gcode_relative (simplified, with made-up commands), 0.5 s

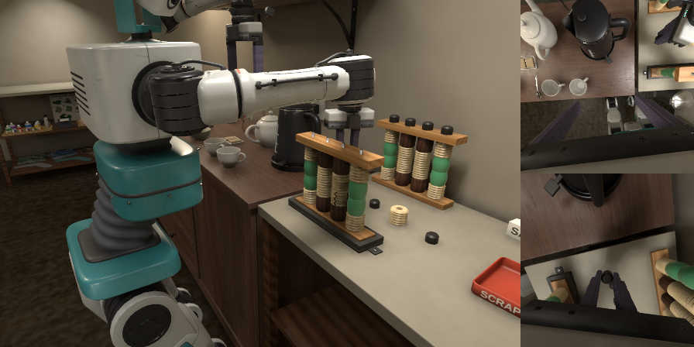R 576 -116 84, -1 0 -100, 90 -44 -1, 26. L 400 140 314, 0 0 -100, 0 -100 0, 128. Base. Camera -153 -771 443, 51 78 -37, 83 -56 -2

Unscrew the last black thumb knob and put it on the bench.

T1 G91 G1 X5.2 Y1.5 Z-60.4 A0.1 B-0.1 C-4.0 S0.0
